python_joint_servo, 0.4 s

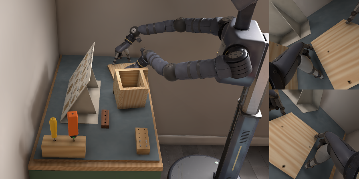R joints 71 36 -88 35 124 -49 -51, 690 -335 45, -7 12 -99, 83 56 1, 73, tips 15 -12 123, 22 109 123, 6 44 75, -10 40 66, -21 39 60. L joints 64 -13 -89 51 27 -73 98, 607 -142 31, 5 -13 -99, -94 -35 0, 67, tips 15 12 123, 20 -95 126, 6 -43 75, -10 -40 66, -21 -39 60. Torso joints 791. Base. Camera 394 1552 1093, 8 -83 -55, -99 -15 8
right.servo_j([1.231, 0.631, -1.536, 0.615, 2.171, -0.854, -0.892])
right.gripper.move(0.073)
right.move_thumb(0.015, -0.012, 0.123)
right.move_index(0.022, 0.109, 0.123)
right.move_middle(0.006, 0.044, 0.075)
right.move_ring(-0.010, 0.040, 0.066)
right.move_little(-0.021, 0.039, 0.060)
left.servo_j([1.111, -0.228, -1.548, 0.889, 0.469, -1.279, 1.718])
left.gripper.move(0.067)
left.move_thumb(0.015, 0.012, 0.123)
left.move_index(0.020, -0.095, 0.126)
left.move_middle(0.006, -0.043, 0.075)
left.move_ring(-0.010, -0.040, 0.066)
left.move_little(-0.021, -0.039, 0.060)
torso.move(0.791)
base.move(0.000, 0.000, 0.000)

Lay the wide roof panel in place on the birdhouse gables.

right.servo_j([1.227, 0.585, -1.504, 0.492, 2.193, -0.913, -0.977])
right.gripper.move(0.072)
right.move_thumb(0.015, -0.012, 0.122)
right.move_index(0.016, 0.106, 0.124)
right.move_ring(-0.010, 0.041, 0.066)
right.move_little(-0.021, 0.039, 0.059)
left.servo_j([1.117, -0.178, -1.570, 0.970, 0.480, -1.294, 1.738])
left.gripper.move(0.071)
left.move_index(0.016, -0.105, 0.124)
left.move_middle(0.006, -0.044, 0.075)
left.move_ring(-0.010, -0.041, 0.066)
